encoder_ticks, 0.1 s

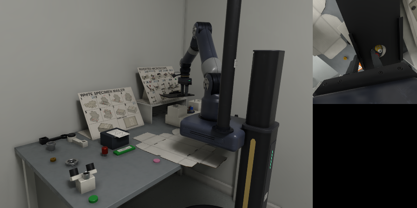R joints 37 46 75 -1 60 -108, 471 -308 984, -1 0 -100, 95 -32 -1, 37. Torso joints 571. Base. Camera -442 996 1265, 66 -72 -22, -74 -68 2
2465,2566,2897,2042,2735,824,37,571,0,0,2048

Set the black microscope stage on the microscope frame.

2504,2624,2789,2045,2780,675,0,571,0,0,2048
